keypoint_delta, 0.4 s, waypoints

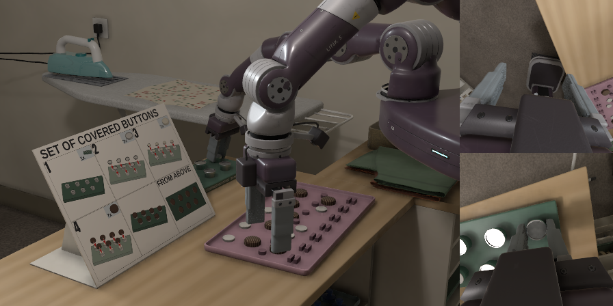R -38 683 1952, -22 96 18, 63 0 78, 33. L 57 464 986, 0 100 0, -33 0 95, 94. Base. Camera 1503, 0 33 94, 100 0 0

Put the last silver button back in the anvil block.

R500501500492499489510499510 L500500500500500500500500500 B500500500
